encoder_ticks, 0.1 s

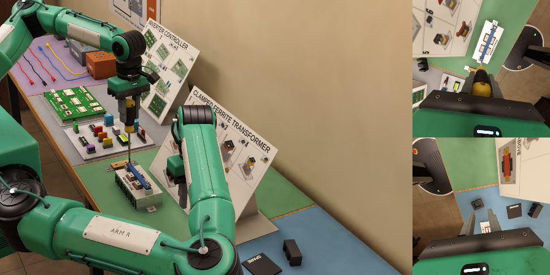R joints 106 68 -85 125 -73 102 -21, 435 -312 182, 0 1 -100, 99 -16 0, 30. L joints 119 27 -98 105 116 -89 -11, 501 60 223, -1 0 -100, -100 -5 1, 31. Torso joints 498. Camera -213 -1099 922, 57 66 -49, 77 -63 6
3250,2821,1085,3473,1215,3210,1804,30,3397,2359,936,3246,3370,1036,1921,31,498

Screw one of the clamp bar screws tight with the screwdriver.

3251,2822,1085,3473,1216,3211,1804,30,3440,2349,885,3243,3400,1069,2251,0,497
